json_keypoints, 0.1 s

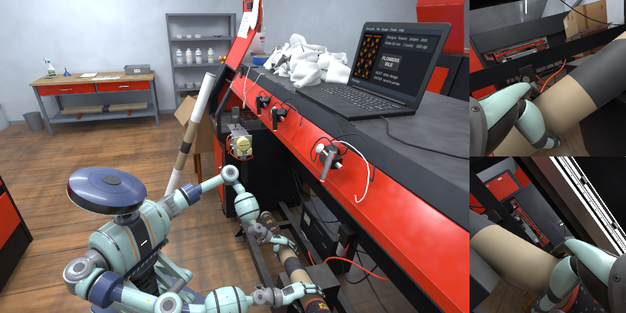R 774 215 650, 65 32 -69, 43 59 68, 95, tips 15 -8 124, 21 101 125, 4 102 125, -12 102 122. L 590 468 529, 41 -6 -91, -72 -64 -28, 78, tips 15 -9 124, 20 -107 124, 4 -96 126, -12 -98 122. Camera 842 -458 1620, -46 75 -47, 85 52 0
{"right": {"points": [696.2, 175.8, 732.3, 749.6, 180.9, 610.7, 798.9, 248.3, 689.1], "thumb": [15.2, -7.9, 124.1], "index": [21.0, 101.1, 125.2], "middle": [4.0, 102.1, 125.3], "ring": [-12.5, 102.1, 121.7]}, "left": {"points": [540.2, 475.8, 638.4, 554.5, 437.2, 515.6, 624.7, 499.3, 543.1], "thumb": [14.9, -9.0, 124.5], "index": [19.8, -107.0, 123.6], "middle": [4.3, -96.5, 125.6], "ring": [-12.0, -97.8, 122.1]}}

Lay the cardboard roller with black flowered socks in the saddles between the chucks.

{"right": {"points": [701.0, 179.2, 730.2, 755.6, 186.6, 611.4, 801.3, 248.8, 682.8], "thumb": [15.2, -1.9, 124.1], "index": [21.0, 95.2, 125.2], "middle": [4.0, 97.1, 125.3], "ring": [-12.5, 97.1, 121.7]}, "left": {"points": [541.5, 472.8, 638.1, 560.3, 440.2, 516.9, 620.4, 491.3, 540.5], "thumb": [12.1, -42.0, 118.5], "index": [21.6, -88.0, 128.6], "middle": [4.8, -92.4, 125.5], "ring": [-12.5, -95.3, 122.5]}}
